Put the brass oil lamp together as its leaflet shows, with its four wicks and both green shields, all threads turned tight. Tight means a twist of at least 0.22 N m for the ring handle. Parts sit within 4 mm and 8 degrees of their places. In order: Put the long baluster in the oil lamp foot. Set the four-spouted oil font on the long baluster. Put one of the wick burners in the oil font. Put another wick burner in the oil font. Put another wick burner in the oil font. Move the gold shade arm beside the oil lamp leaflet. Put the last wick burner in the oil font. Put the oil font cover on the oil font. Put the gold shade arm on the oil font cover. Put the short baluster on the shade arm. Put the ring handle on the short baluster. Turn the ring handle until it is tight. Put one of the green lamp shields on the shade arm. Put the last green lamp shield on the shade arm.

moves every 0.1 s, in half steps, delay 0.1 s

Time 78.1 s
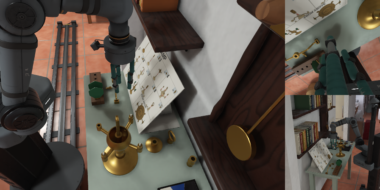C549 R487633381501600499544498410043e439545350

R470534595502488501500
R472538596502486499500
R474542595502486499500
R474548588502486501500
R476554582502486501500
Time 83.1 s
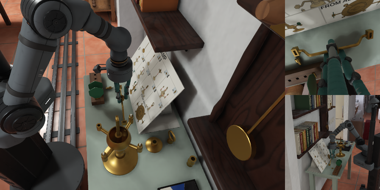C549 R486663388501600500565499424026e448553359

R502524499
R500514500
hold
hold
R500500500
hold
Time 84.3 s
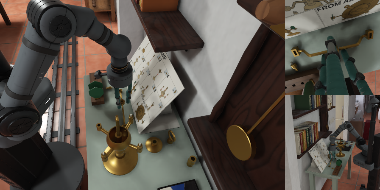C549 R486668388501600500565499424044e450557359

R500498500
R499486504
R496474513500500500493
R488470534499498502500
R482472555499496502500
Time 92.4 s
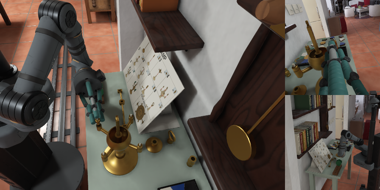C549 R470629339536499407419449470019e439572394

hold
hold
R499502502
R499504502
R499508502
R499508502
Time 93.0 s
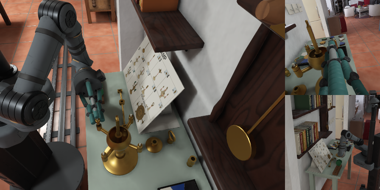C549 R470630339536500407419449469019e439572394

R500508500
R500510500502500501500
R500512500
R500512500
R500512500
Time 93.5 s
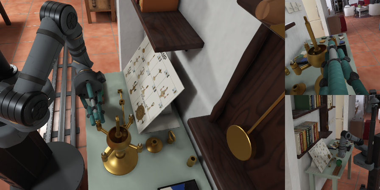C549 R470632339536500407420449469019e439574395

R500510500
R500506500
hold
hold
hold
R500500500500500500518
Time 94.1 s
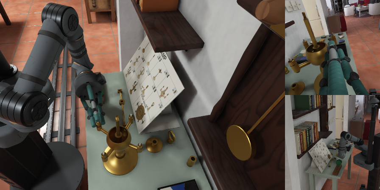C549 R470634339536500407420449469019e439576396

hold
hold
hold
hold
hold
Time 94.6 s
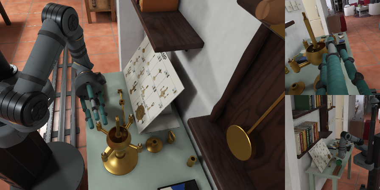C549 R470634339536500407420449469037e439576396

R499496504501500502500
R497490512507500506500
R497474516516500511500
R502452515523500515500
R508430507526500518500
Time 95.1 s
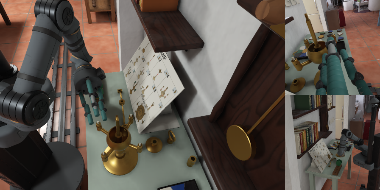C549 R470630342535510407423447465037e437570393

R518416495528498519500
R530412484530496519507
R539412474527496521500
R547418468527496521500
R556428464526496518500
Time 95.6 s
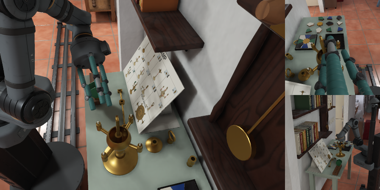C549 R477608339532543416435446447045e431544361

R564444460526494518500
R573462459526494518500
R578486461528492517500
R582510468529492515500
R581536478529492515500
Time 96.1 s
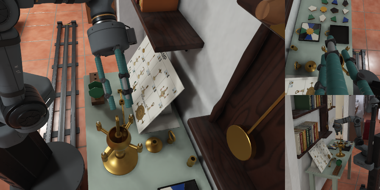C549 R496598329525570433447452430044e428542344

R576558489531490515500
R568576501533490516500
R560588509533490514500
R551596517532490512500
R543600525532490512500
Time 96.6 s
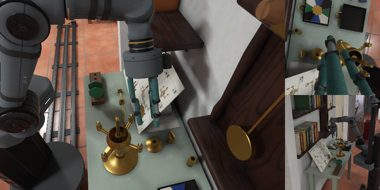C549 R514617328515589458460467415044e444547342

R533604529532490512500
R528606531532490512500e547542474
R522606531533490510500
R516606532535490510500
R512602531531492509500
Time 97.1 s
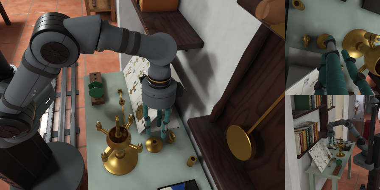C549 R521645336506599485470488405044e459557338

R508596523521494506500
R504580516514496502500
R502558509
R499534502
R499514502
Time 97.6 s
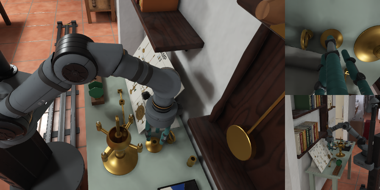C549 R522665341501600499474500403044e468567334

hold
hold
hold
R500512500499500502500
R498524499499502504500
R500532500
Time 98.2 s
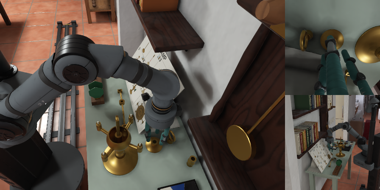C549 R522667341501600500474500403044e468568335

R501532498
R500528500
R500520500
R500512500
hold
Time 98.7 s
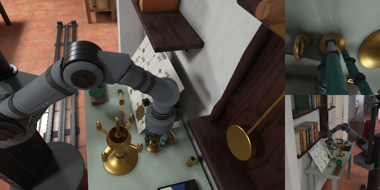C549 R522674341500600499473499404044e471571335

hold
R500498500502500501472
hold
R500500500500500500500
hold
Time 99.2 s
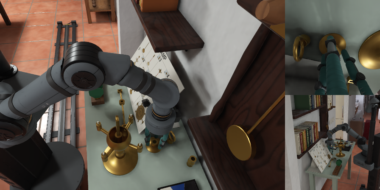C549 R522675341499600500474500404040e471572335

hold
hold
hold
R500500500
R500498500
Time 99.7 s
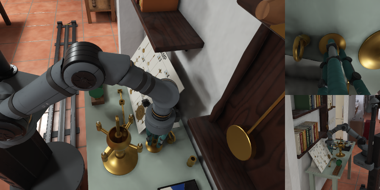C549 R522675341500600500474500404027e471572335

R500490500
R500478500
R500474500
R500478500
R500486500
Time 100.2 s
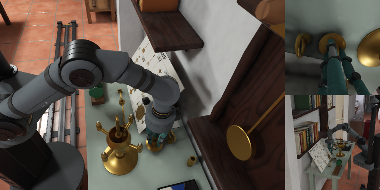C549 R522671341500600500473500404027e470570335

hold
hold
hold
R500482500500498500500
R498460499500494500500
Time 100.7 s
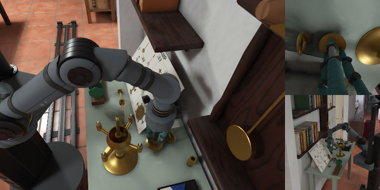C549 R522670341499600500474500404027e470569335

R493436496500490500500
R489418495500486500500
R484406491500484500500
R478400489499484502500
R474398488499484502500
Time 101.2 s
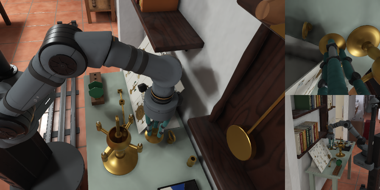C549 R519649339500600500485500401027e463561334

R474400490499484502500
R472400490499484502500
R470400489498484501500
R466402488498486501500
R462404487499484502500
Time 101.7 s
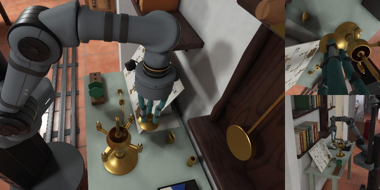C549 R512622336500600499500499400027e454552333

R457406483499484502500
R451410481499482502500
R440420478499482502500
R432436476499482502500
R433474474499482502500
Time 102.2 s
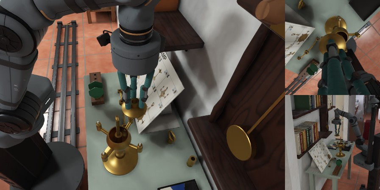C549 R499598331501600499516499401027e445546332

R440510476499484504500
R463530485499490504500
R485530494
R498518499
hold
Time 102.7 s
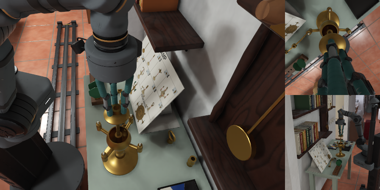C549 R488602327499600498525499403027e432543329

hold
hold
hold
R500506500502500499500
R500514500
R500520500
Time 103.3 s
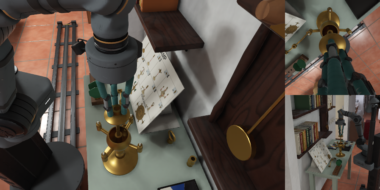C549 R489602327499600499525499403027e432543328

R499522502e493500490
R500522500e493502490
R499522498
R500522500
R499524502
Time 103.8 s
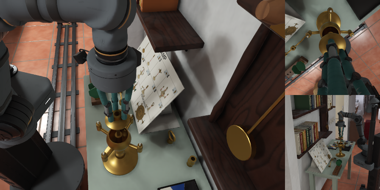C549 R488608327500600500525500403027e430543327

R500536500
R499548498
R500558500
R499560502
R500548500
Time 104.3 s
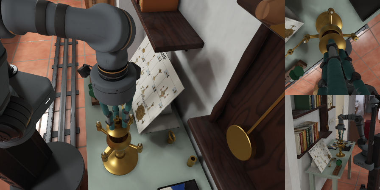C549 R488620327500600500525500403027e430543326

R498534499
R498522499
R500514500
hold
R500500500
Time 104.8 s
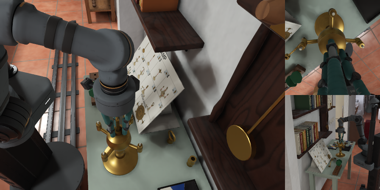C549 R488629327500600500525500403027e431543326

hold
hold
R500500500500500500517
hold
hold
hold
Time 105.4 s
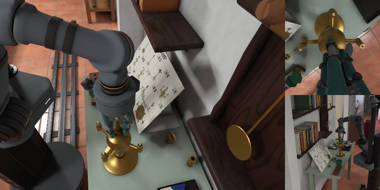C549 R488630327500600500525500403035e431543326

hold
hold
R499492504500498500500
R497476512500494500500
R490474533500488500500
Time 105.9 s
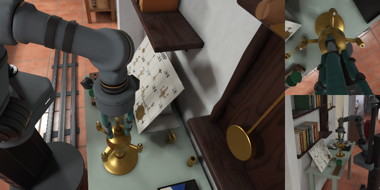C549 R488628328500600500526500403044e430543326

R482488561500482500500
R477510585500480500500
R479530598500482500500
R488542599500482500500
R494548598500482500500
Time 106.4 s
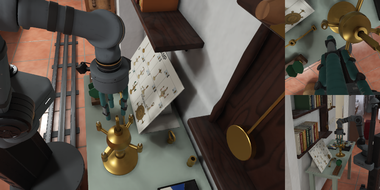C549 R484630347501600499541499409044e427542332

R498550598502484501500
R503552597502484501500
R508554594502484501500
R510558593502484499500
R513560583502484499500
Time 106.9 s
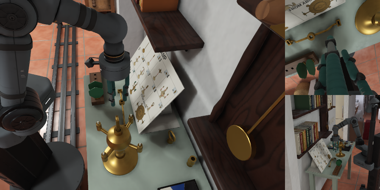C549 R484644374500600499555499417044e437544345

R513564570502486499500
R510558551501488498500
R506544529501490498500
R503528511502494499500
R502512501
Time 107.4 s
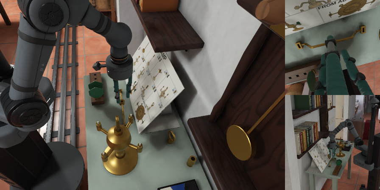C549 R486659388500600499564499423044e447550359

hold
hold
hold
R500512500
R500522500
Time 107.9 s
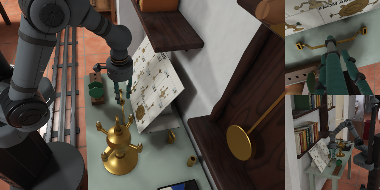C549 R486660388501600500565500424044e448550359

R500530500
R502530501
R502526501500500500500
R500520500
R498512499
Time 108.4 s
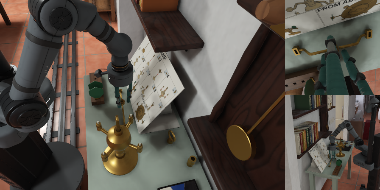C549 R486667388500600500565500424044e451553362

hold
hold
R500500500500500500472
hold
hold
hold
